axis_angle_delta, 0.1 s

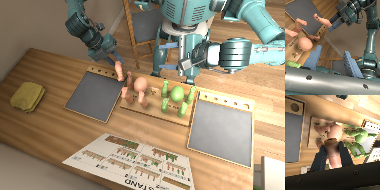R 462 -212 249, -7 46 -89, -45 78 44, 28. L 481 -11 368, -20 -84 -51, -73 -22 65, 51. Base. Camera 803 59 755, -39 -21 -90, -32 95 -8

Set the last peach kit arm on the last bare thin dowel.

right position: -0.2 1.6 2.1; rotation: 0.67 -0.10 0.74 9.5; gripper: 0.0
left position: 0.0 0.0 0.0
